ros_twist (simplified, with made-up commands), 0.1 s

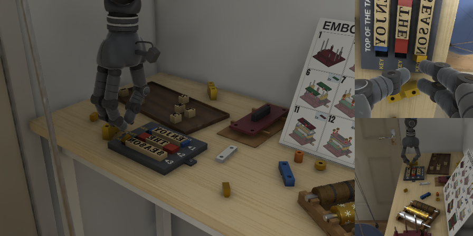R 542 -29 63, -9 3 -100, -93 35 9, 11, tips 0 -17 177, 15 17 180, -15 16 178. Base. Camera -155 -378 423, 86 28 -43, 31 -95 -2

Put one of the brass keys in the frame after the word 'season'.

twist: {linear: {x: -0.023, y: -0.002, z: 0.009}, angular: {x: -0.20, y: -0.45, z: -0.22}}
gripper: {position: 0.011}
thumb: {thumb_x: 0.000, thumb_y: 0.000, thumb_z: 0.000}
index: {index_x: 0.000, index_y: 0.000, index_z: 0.000}
middle: {middle_x: 0.000, middle_y: 0.000, middle_z: 0.000}
cmd_vel: {linear: {x: 0.000, y: 0.000}, angular: {z: 0.00}}
